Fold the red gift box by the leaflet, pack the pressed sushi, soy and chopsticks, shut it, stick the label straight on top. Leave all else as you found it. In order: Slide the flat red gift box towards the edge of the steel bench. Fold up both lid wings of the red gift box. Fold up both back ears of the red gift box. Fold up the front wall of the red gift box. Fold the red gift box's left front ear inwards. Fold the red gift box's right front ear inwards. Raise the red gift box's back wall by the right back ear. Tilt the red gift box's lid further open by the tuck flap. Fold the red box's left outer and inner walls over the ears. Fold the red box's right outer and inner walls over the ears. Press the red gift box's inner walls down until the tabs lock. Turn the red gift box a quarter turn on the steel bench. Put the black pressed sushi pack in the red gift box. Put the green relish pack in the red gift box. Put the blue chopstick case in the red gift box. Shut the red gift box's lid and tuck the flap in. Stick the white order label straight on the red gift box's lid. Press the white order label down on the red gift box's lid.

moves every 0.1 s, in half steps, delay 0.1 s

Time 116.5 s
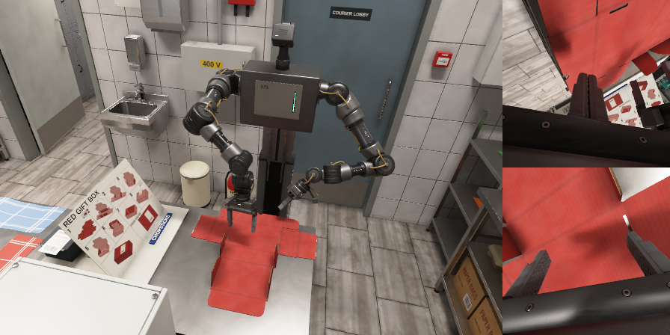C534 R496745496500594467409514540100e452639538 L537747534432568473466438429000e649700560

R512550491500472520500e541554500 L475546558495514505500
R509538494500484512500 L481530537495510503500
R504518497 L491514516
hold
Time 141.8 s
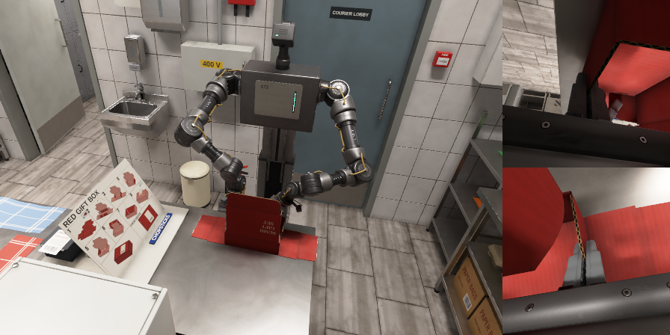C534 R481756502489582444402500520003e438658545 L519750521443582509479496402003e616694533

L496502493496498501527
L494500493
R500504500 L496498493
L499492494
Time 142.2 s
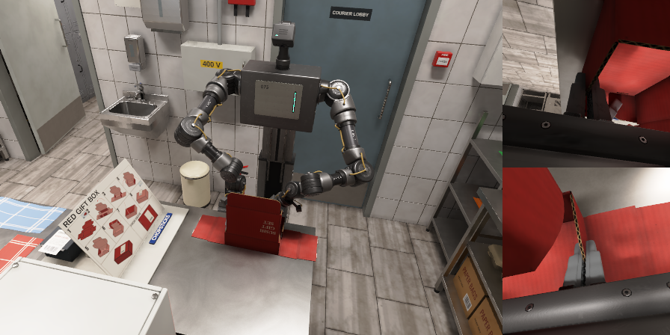C534 R481756503489582444402500519002e438658545 L518750521443582508479495402012e616694533

L506482501
R500504500502500500500 L520450506
L530420506500498500540
L533394493496500499500e532438465
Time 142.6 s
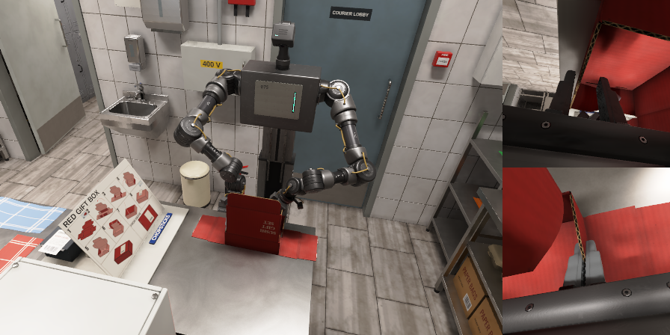C534 R481756503489582444402500519002e437658545 L520746521443582507480494402030e618692532

L529386480493500497500e526410450
L524382468489500496500e520386441
L521380463489500496500e517378443
L520380457489500496500e512370451
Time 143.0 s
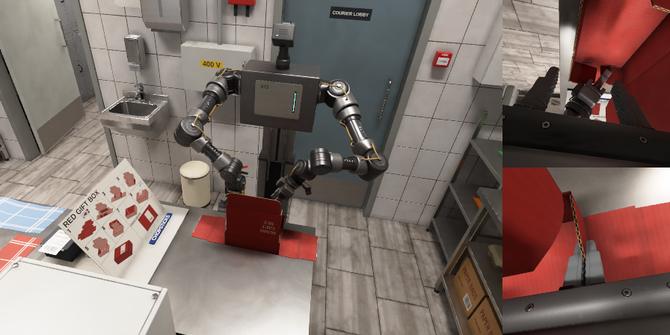C534 R481756503489583445402500519002e437658545 L526722517444583502480489403070e623677524

L517384452491500496500e510368459
L511388443491500496500e504374469
L505394436489500496500e495382476
L496406419489500496500e486396482
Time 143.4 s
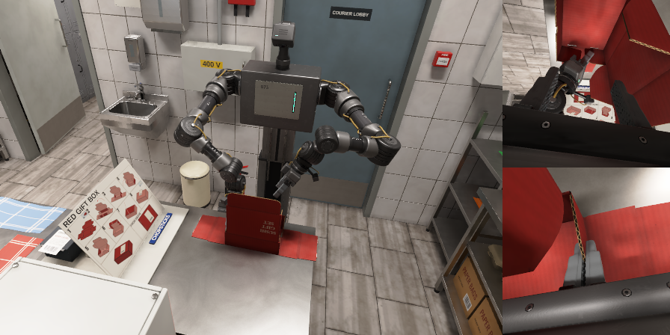C534 R481756503489583445402500519002e437658545 L529703509446584497480483403070e626652516

L485422407489500496500e470416484
L470452392489500496500e450446484
L462480394489500496500
L471500426
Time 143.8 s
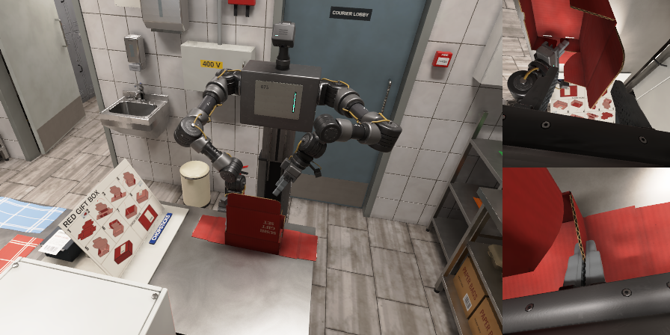C534 R481756503489583445402500519002e437658545 L525687490449585490480476405070e621636513

L487504466496498499500
hold
hold
hold
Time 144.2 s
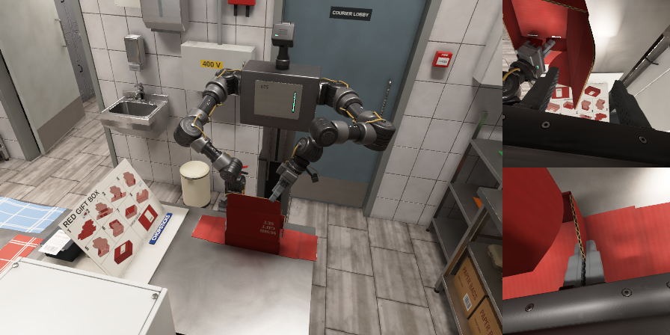C534 R481756503489583445402500519002e437658545 L523687483449585487480474406070e615634511

hold
L498500500
L499500504
L499500504
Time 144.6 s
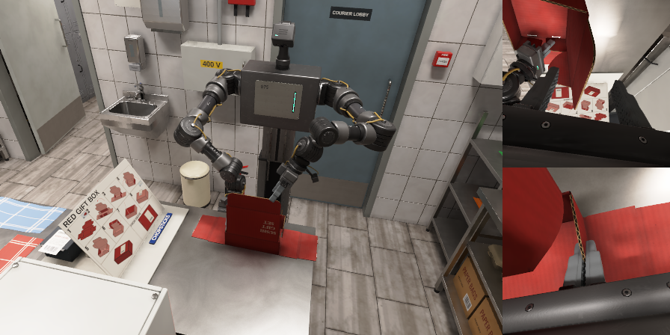C534 R481756503489583445402500519002e437658545 L523687483449585487480474406070e615635511

hold
hold
L486524501498500500475
L473548499496500501500
L465566501494500501500
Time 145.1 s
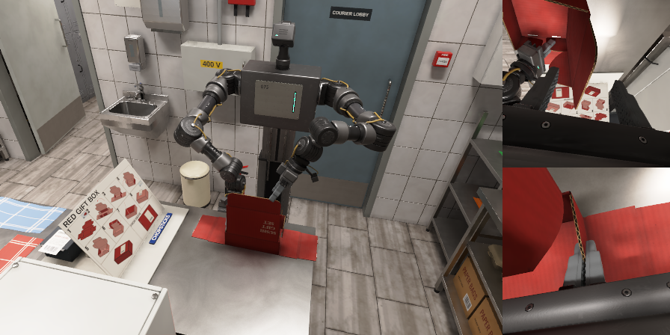C534 R481756503489583445402500519002e437658545 L523687483449585487480474406070e614635511

L467560499494500501500
L478540501
L492518500498500500500
hold
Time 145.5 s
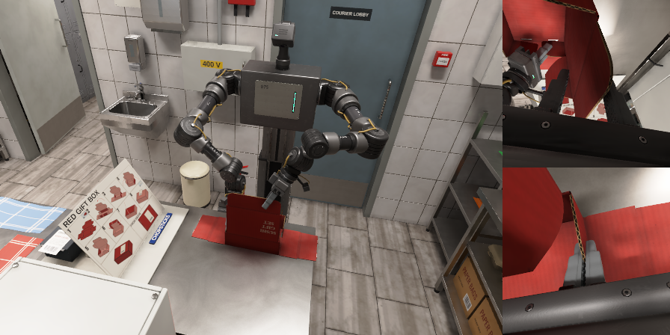C534 R481756503489583445402500519002e437658545 L516699484449585484480471406045e610643511

L500500500500500500460
L500500500500500500460
L500500500500500500460
L500500500500500500472
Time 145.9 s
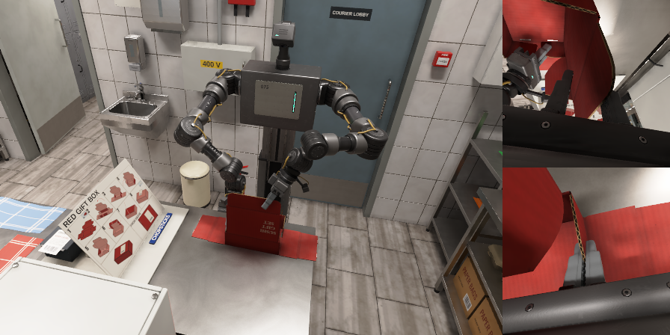C534 R481756503489583445402500519002e437658545 L516700484449584484480470407035e610643511

hold
hold
hold
hold
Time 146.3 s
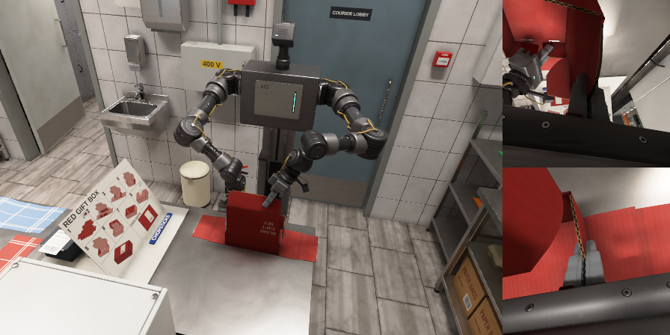C534 R481756503489583445402500519002e437658545 L516700484449585485479471407002e610643511

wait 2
L499500494495498503500
L495504476483498506500
L491510455469498508500
L485522429467498509500
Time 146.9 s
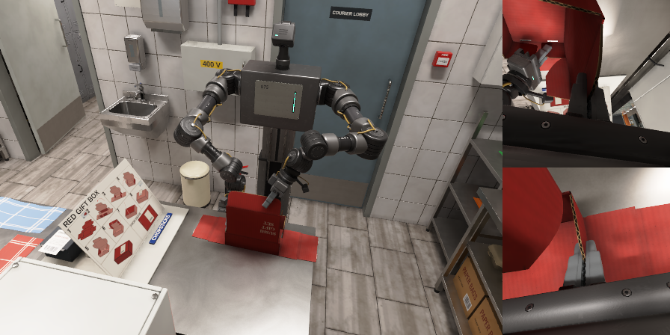C534 R481756503490583445402500519002e437657545 L516700484449585484479470407002e610643511

L483534416473498508500
L483546418473496506500
L485556429469496506500e500550508
L488564441465496509500e507558513
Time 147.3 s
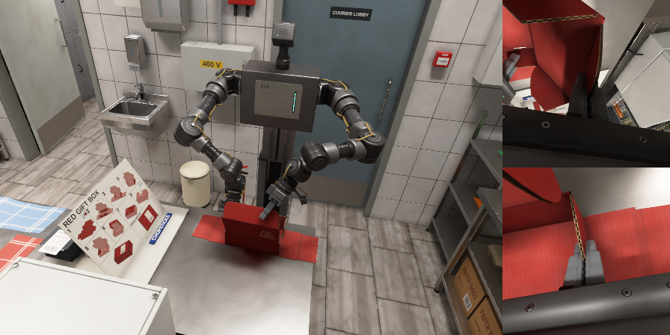C534 R481756503490583445402500519002e437657545 L513703471445578469480452414002e609649512

L489570449465498507500
L491574457465498507500
L493574465467500507500
L496552480478500504500
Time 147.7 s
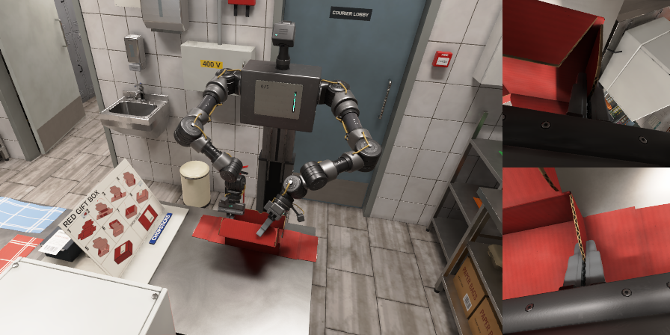C534 R481756503489583445402500519002e437657545 L511716458441563449485430430002e610661514

L499522496494500501500
L501482514514500497500
L504452530527500494500
L507438542533502493500
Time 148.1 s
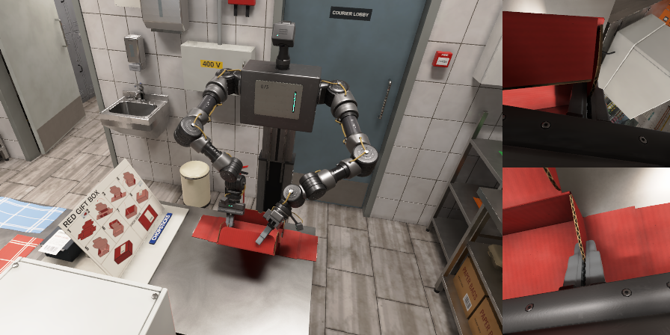C534 R481756503490583445402500519002e437657545 L510720456441559445486425435002e610665516

L508438549535502493500
L509444555537500492500e497436484
L511452555535500493533e495438487
L508466541525500495500e498458492
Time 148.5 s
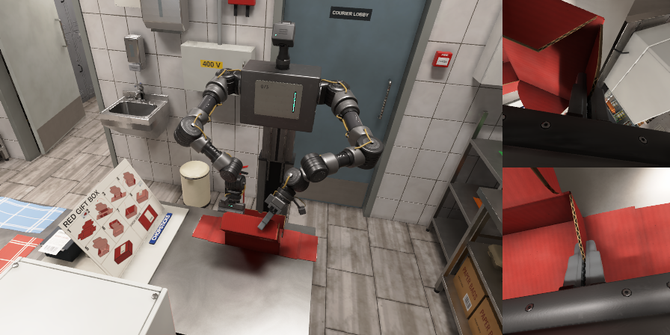C534 R481756503490583445402500519002e437658545 L512708465444572460483442420002e610653513

L509478523514500497500
L515478515
L524464516
L530456518502500500500
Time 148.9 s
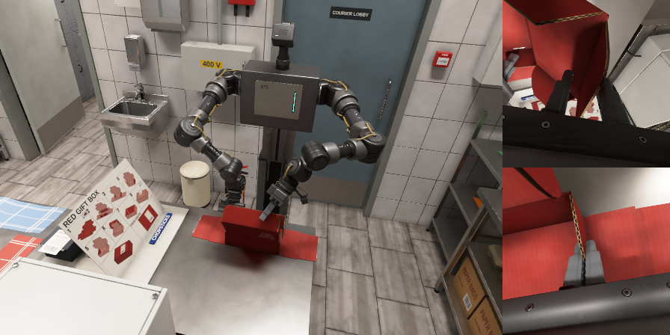C534 R481756503490583445402500519002e437658545 L514703471445578469481452414035e611647512

L537458519500502500465
L557476519491512496500
L578496521482524493500
L592514522478532492500
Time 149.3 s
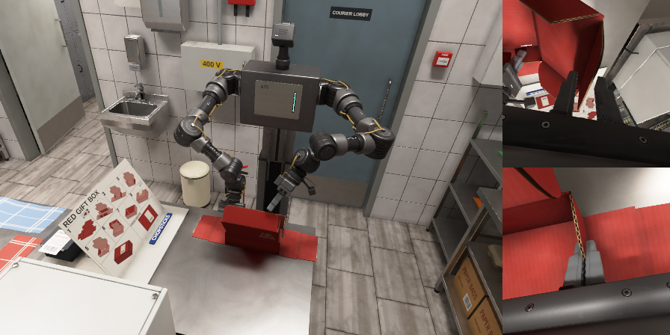C534 R481756503490583445402500519002e437658545 L520695474445578469481452414024e619643513

L593522524478534492500
L591528524476534491500
L587534527476534491500
L585542525476532491500
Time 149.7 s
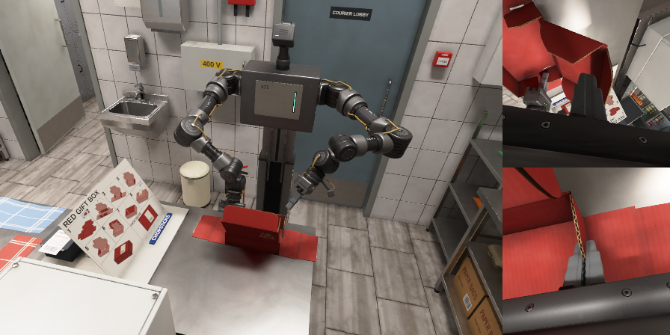C534 R481756503489583445402500519002e437658545 L539698479443576469459441430000e637646519

L581546526476532493500e578518553
L581554524476534491500e577514556
L576556523476534493500
L572562524476534493500
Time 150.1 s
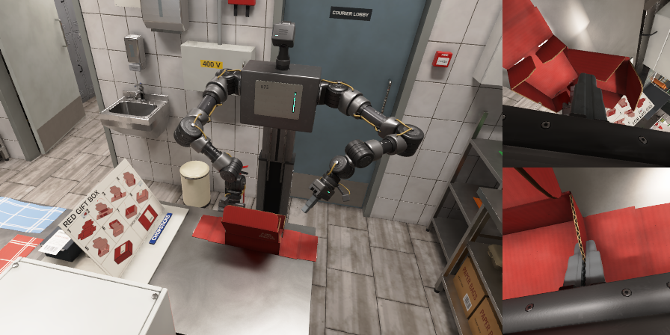C534 R481756503489583445402500519002e437658545 L555707484440574469443434452000e654649530

L568566523476532491500
R498504498499500496500 L565570519476532491500
R498504498498500490500 L561574516476534491500
R496504501500500488500 L556580515476534491500
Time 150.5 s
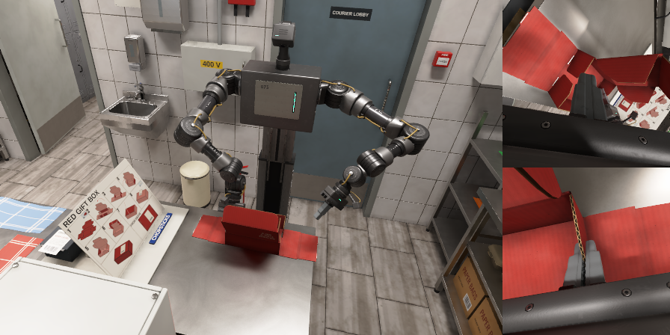C534 R481756503490583445402501519002e437658545 L569719489438573471431432477000e664653540

R496504501499500486500 L549582512474534493500
R496504501500500488500 L544588507474532493500
R496504501498502488500 L537594503474534491500
R496504501 L525594493476534491500
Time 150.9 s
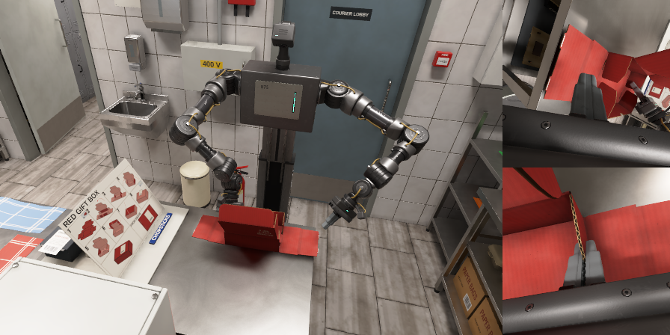C534 R480756503497582443402509518002e431657547 L579735491435571473425434504000e668658546

L516590487478532490500
R498504498502500498500 L506558489485520495500
L501526496
L500504500
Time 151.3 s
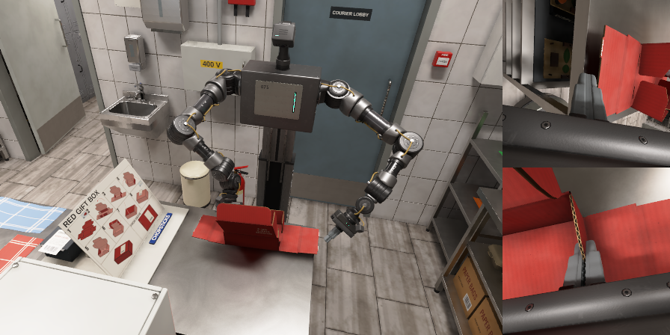C534 R480756503499582443403512519002e429657548 L583751489434571476425440528000e664666545

R498504500
hold
hold
hold
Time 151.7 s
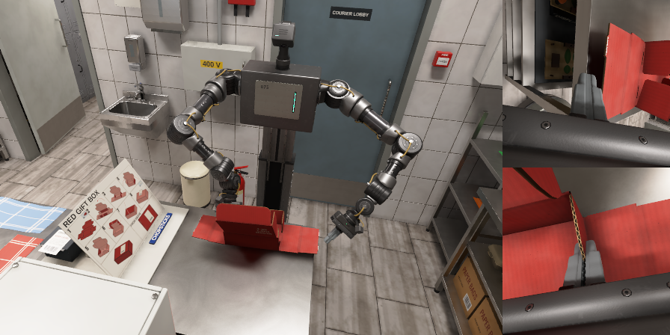C534 R480756503499582443403512519002e429657548 L583752489434571476425440529000e664666545

L500496500
hold
hold
hold
